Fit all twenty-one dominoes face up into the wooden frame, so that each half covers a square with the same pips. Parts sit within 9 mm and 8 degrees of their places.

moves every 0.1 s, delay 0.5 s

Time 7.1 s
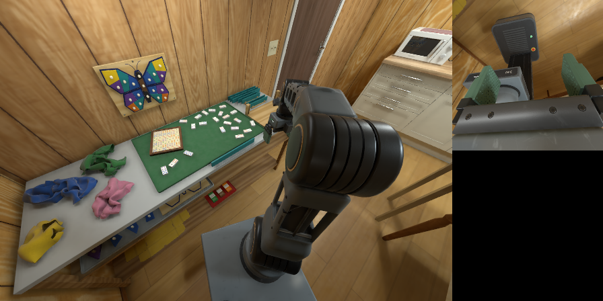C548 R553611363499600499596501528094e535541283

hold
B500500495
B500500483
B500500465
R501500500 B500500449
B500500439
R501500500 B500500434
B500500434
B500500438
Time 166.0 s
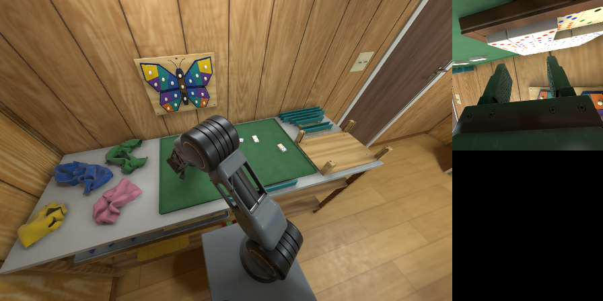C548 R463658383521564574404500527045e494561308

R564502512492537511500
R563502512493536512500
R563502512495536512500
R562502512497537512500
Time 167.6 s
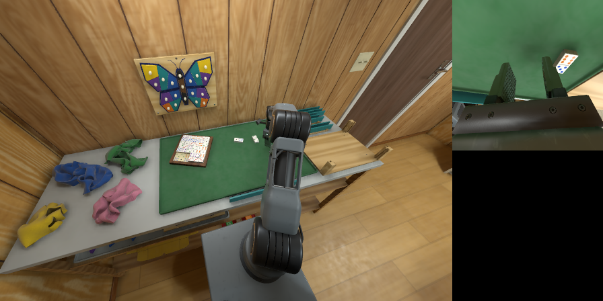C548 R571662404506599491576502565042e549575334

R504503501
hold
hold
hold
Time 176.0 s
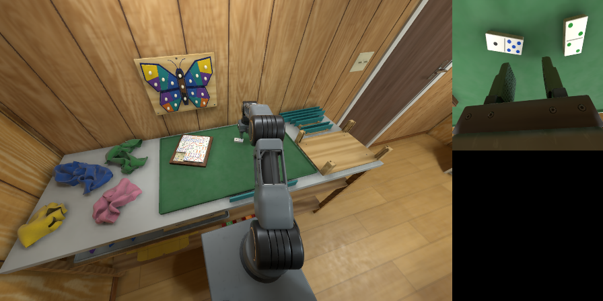C548 R533663420499600499598501519042e533582340

R501501500
hold
hold
R500506500501500500496
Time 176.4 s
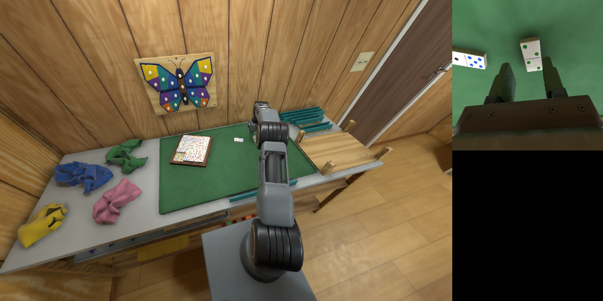C548 R546666425499600499597501524042e539592344

R500513500
R500514500
R500510500
R500506500
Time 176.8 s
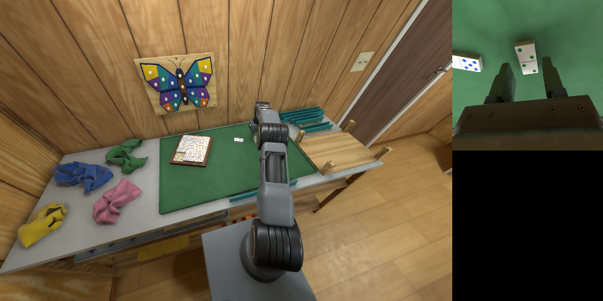C548 R547667426499600499597501524042e540593345

R500504500500500500482
hold
hold
hold
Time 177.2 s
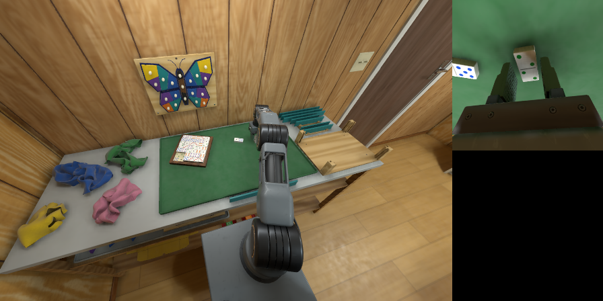C548 R547672426499600500597501524038e540594345

R500499500
R500492500
R498483499500500500490
R492478497500504500500
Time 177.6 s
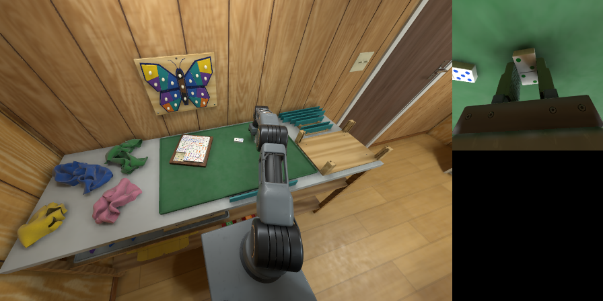C548 R547673426499600500597501524027e540595346

R483476495500508500500
R470476491500514500500
R459479487499520500500
R448487483499525500500
R442496482500529501500
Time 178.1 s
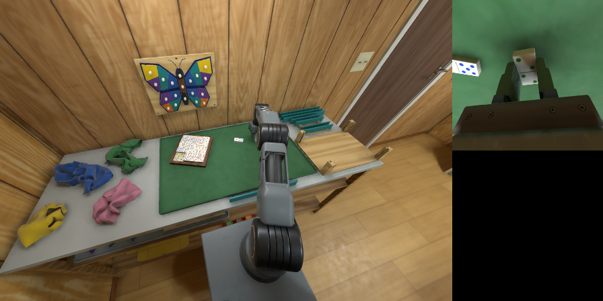C548 R546667425499600500598501521027e539591344

R439499481500530501500
R438500480500530500500
R438500480500530500500
R438500481500531501500
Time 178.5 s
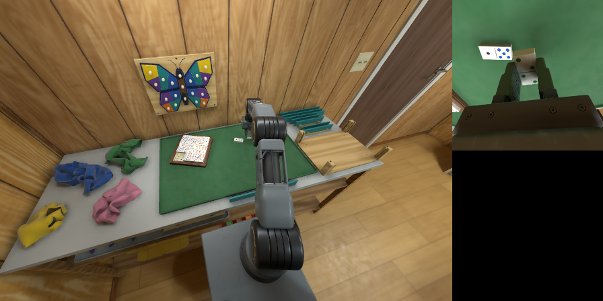C548 R529659420500600499600500493027e531580340

R439500481500531501500
R439500481500530501500
R439500481500530500500
R439500481499531500500
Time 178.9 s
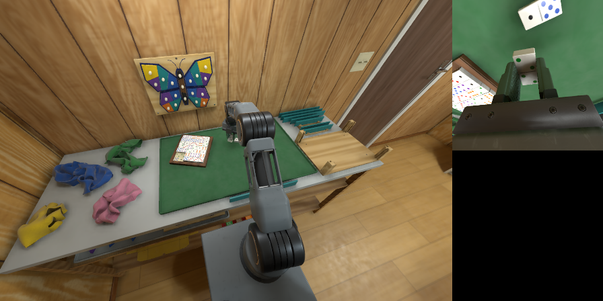C548 R502659411500600500586500449027e519575335

R438501481500531501500
R439502481500530501500
R445504482500528500500
R452507485500524500500
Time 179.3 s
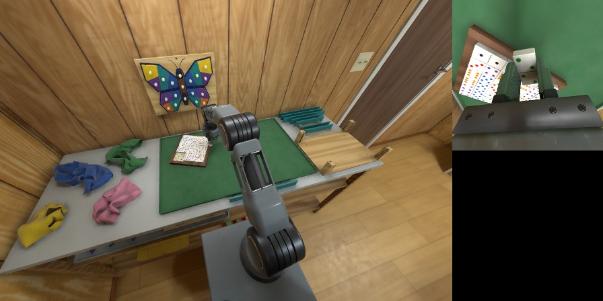C548 R475659403500600500555500416027e506575331

R462508488500519501500
R471509491500515501500
R482507495500509501500
R490506497500505500500
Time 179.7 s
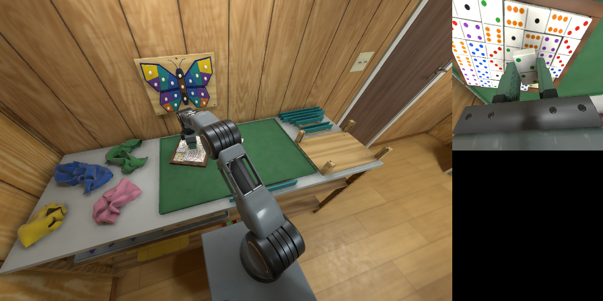C548 R448660394501600499513499401027e494581328

hold
hold
hold
hold
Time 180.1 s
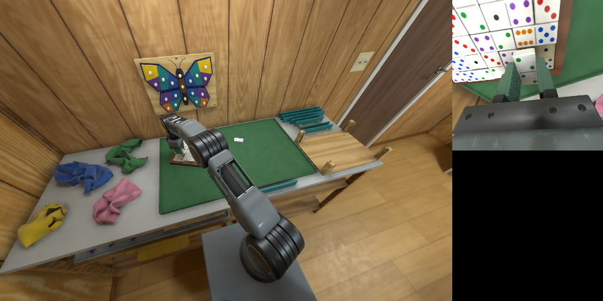C548 R435664390500600499490499401027e487588327

R500504501
R500509501
R501509501
R502507501
R502505501
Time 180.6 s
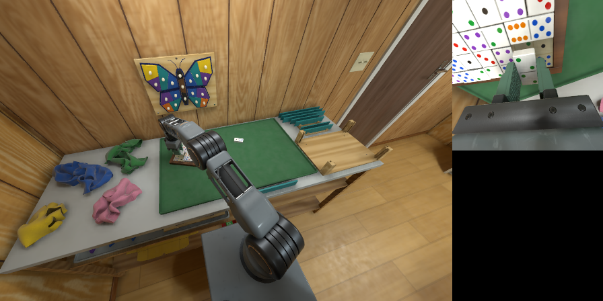C548 R434664390500600499488499401027e486589327

R502503501
R501501501
R500501500500500500511
hold
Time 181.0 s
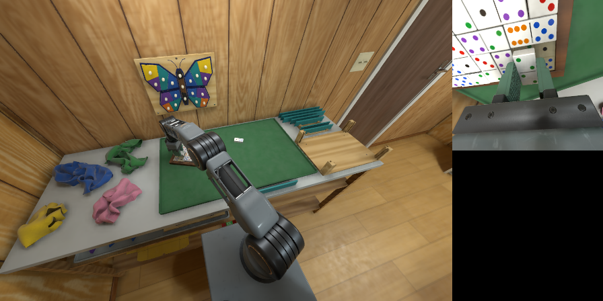C548 R434667390500600499488499401027e486591328

hold
hold
R500499500
R500494500
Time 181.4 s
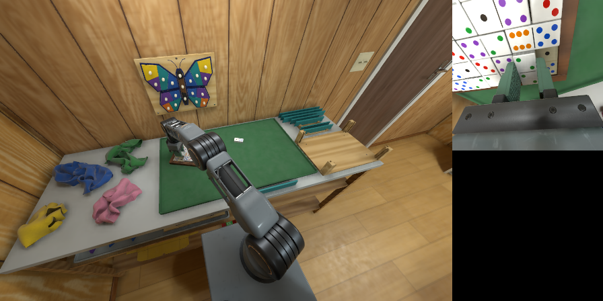C548 R435669390500600499488499401027e486592328

R502489501500500500504
R508484503
R517482506
R529488511500501500500
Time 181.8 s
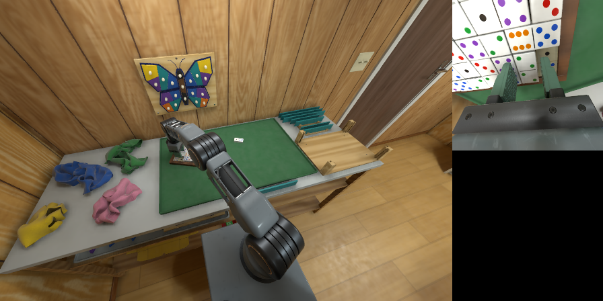C548 R435669390500600499488499401038e486591328

R541496516
R552500520500501500500
R558500522
R561500523500501500500
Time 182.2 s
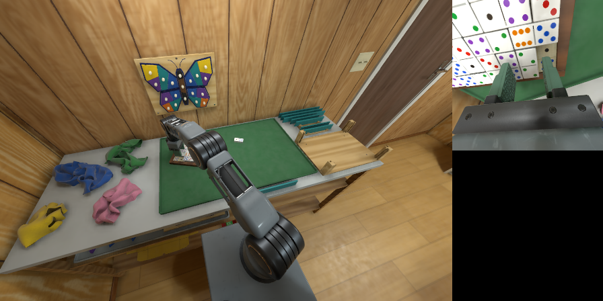C548 R437664391500600499488499401042e489587328

R562500523500502500500
R561500523
R561500523500501499500
R561501523500501499500
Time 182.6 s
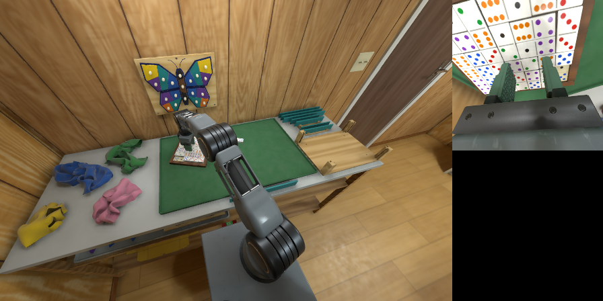C548 R453662397500600499487499401042e496582330

R560503523500501500500
R556505521500502500500
R549507519
R538508515
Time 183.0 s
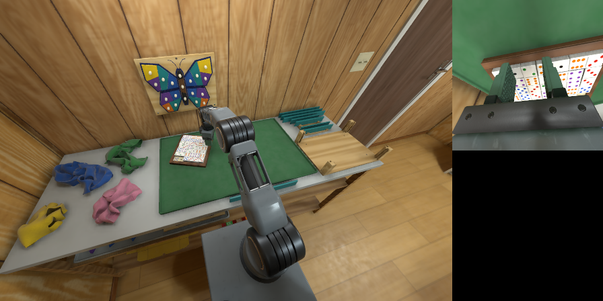C548 R480662408499600499485499401042e509579334

R528509511
R517508507
R509506503
R504502501
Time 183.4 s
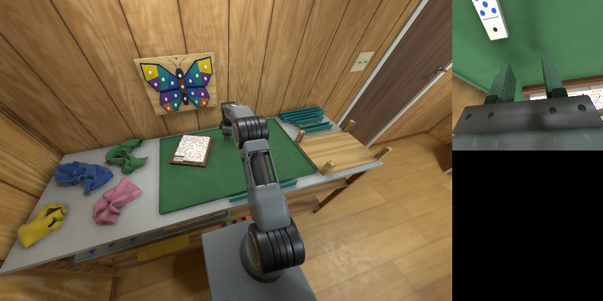C548 R509663418499600499482499402042e523584341

hold
hold
hold
R500507501500501500496
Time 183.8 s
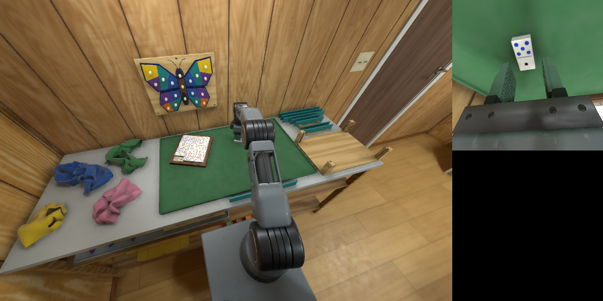C548 R520667423499600499482499402042e527588343

R500514501
R500514500500501500500
R500510500
R500507500
